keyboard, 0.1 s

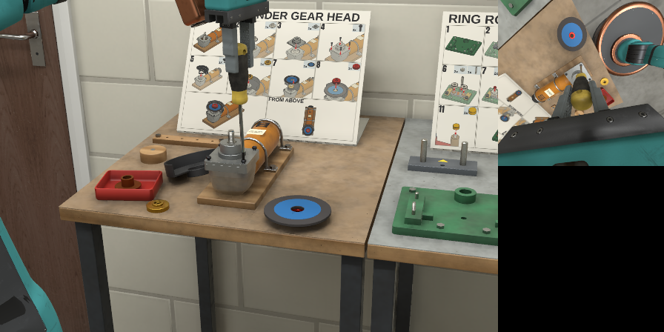R -23 271 1113, 0 100 0, -59 0 -81, 31. Camera 532, -1 38 93, 100 3 0

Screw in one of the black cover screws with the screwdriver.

> e12 x9
